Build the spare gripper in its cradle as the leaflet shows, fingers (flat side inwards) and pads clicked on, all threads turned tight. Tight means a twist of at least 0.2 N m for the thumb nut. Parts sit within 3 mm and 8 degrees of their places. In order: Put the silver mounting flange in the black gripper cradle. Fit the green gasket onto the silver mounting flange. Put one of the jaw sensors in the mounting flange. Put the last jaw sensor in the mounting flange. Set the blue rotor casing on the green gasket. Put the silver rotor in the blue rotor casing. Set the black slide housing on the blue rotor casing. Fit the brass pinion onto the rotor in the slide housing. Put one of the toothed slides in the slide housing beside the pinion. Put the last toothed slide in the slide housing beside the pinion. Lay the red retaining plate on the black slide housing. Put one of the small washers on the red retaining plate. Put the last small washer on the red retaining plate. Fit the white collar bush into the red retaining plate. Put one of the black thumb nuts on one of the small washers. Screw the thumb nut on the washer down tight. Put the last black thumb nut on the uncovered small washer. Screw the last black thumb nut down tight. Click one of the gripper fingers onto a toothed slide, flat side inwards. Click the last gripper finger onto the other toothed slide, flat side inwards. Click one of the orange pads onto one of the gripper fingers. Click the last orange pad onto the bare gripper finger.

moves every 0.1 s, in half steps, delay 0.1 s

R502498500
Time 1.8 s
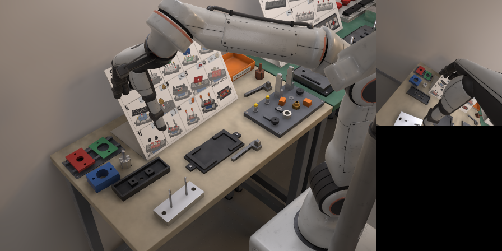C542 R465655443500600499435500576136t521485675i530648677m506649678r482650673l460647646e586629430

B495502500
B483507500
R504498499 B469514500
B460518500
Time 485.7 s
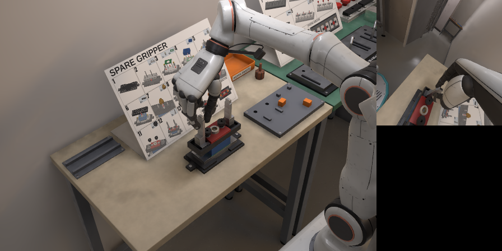C542 R500693473499600499425499434005t522548676i523585678m509563593r486559583l469558574e585630419

R502496498m499498506r500500503l502497505
R500490498l501498504
R500478500t500500501r500500503
R502464500m500501503r500500503l500500502
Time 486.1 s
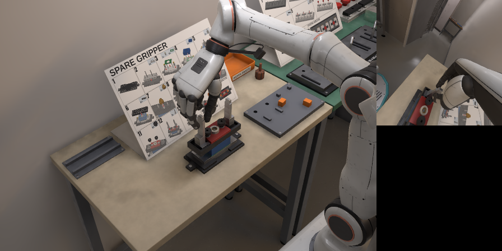C542 R500693473499600499425499434004t522547676i522586678m509560601r486558588l470555580e585630419

R504448501r500500503l500501502
R505432503500502500500m500501502
R517428507500508500500m500501502r500499502
R543450521500520500500m500501501
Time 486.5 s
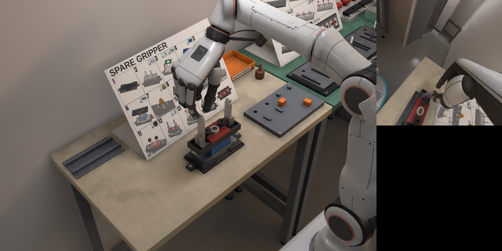C542 R500684473499600499425499434005t521547677i522586678m509561604r486558592l470555584e585630419

R569482532500530500500
R580508536500534500500
R580520536500536498500
R578524538500536498500
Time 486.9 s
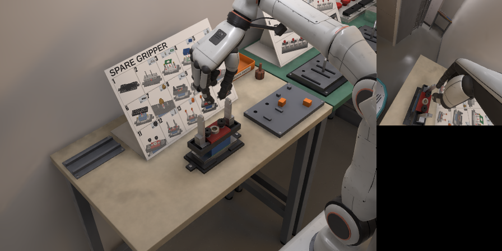C542 R510676478498600500415498447005t522547677i522586678m509562605r486557594l470555584e591629413

R576524540500536498500
R575526541500536498500
R575526543501536496500
R570526547501536496500
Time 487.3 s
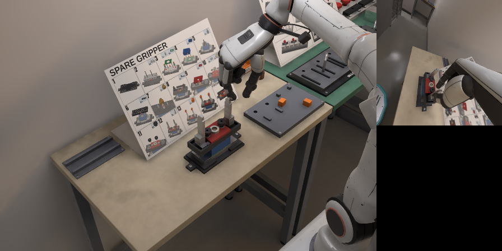C542 R529682488498600499403498476005t522547677i522586678m509562605r486557594l470555584e595629405

R566526550502536498500
R562526555502536498500
R560526559503536496500
R555526562501536496500
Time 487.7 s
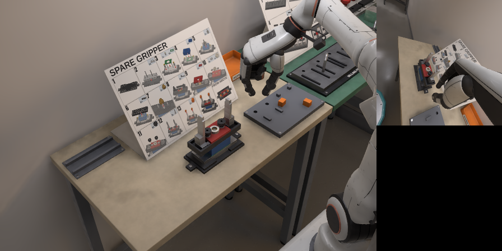C542 R544687499498600499400498504005t522547677i522586678m509562605r486557594l470555584e595629402

R553526563502536498500
R552526567502536498500
R550526569503536496500
R547526572503536496500
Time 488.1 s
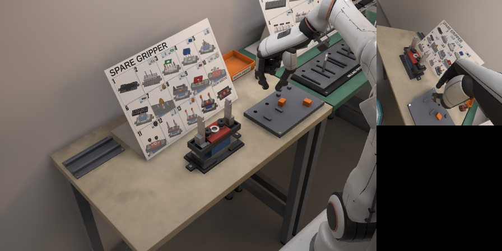C542 R556693513499600499405499531005t522547677i522586678m509562605r486557594l470555584e594629406

R545528570504536499500
R542540563504534499500
R536552554504528499500
R522562535503518496500
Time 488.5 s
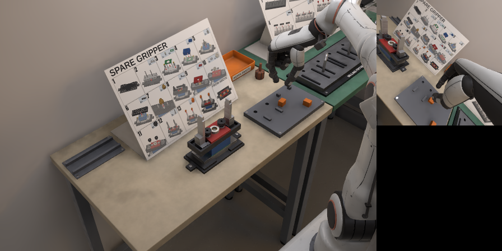C542 R565698526499600499415500552005t522547677i522586678m509562605r486557594l470555584e594629413

R509562516502508498500
R501556504504502499500
R500546500
R498532498
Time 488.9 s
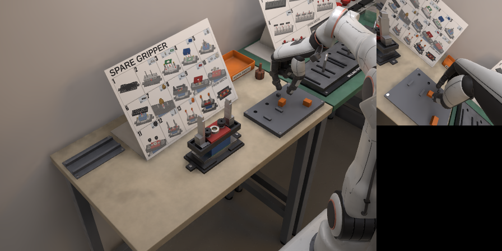C542 R569713533499600499422500562005t522547677i522586678m509562605r486557594l470555584e594629417

R498520498
hold
hold
hold
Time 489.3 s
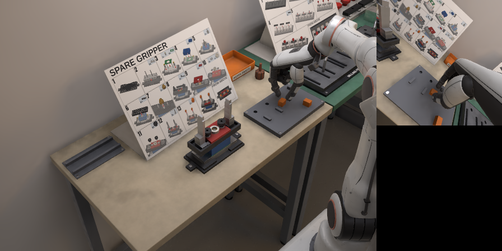C542 R569718533500600500422500562005t522547677i522586678m509562605r486557594l470555584e594629417

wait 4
R498500500
hold
hold
Rt500499500
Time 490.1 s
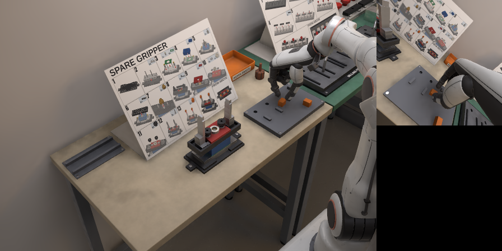C542 R569718533500600500422500562005t522547677i522586678m509562605r486557594l470555584e594629417

R500506498t500498500i500502500
R500514498502500500500
R500518500i499502500
R500518500
R500518500500500502500
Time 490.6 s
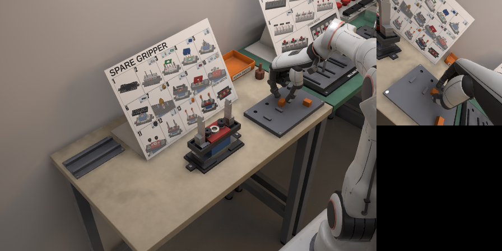C542 R569721533500600501421499562008t521545677i522588678m509562606r486557594l470555584e594629417

R500514498
R500508498
R500504498
R500502500
